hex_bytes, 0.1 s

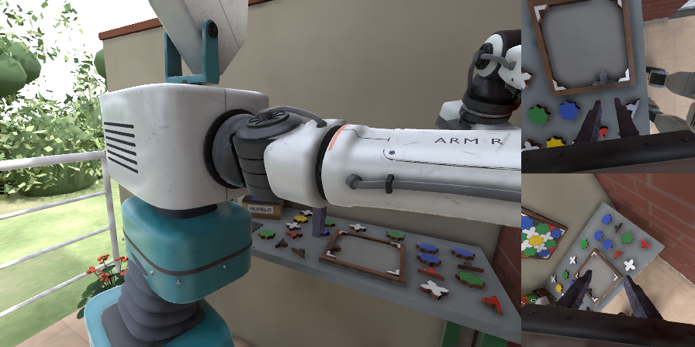R 381 137 487, 14 88 45, 7 45 -89, 70. L 180 330 695, 1 100 0, -49 0 -87, 28. Base. Camera 390, 0 22 98, 100 -2 0

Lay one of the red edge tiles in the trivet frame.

8008008008008008007496E780F7B77FF8087EEC74800800800
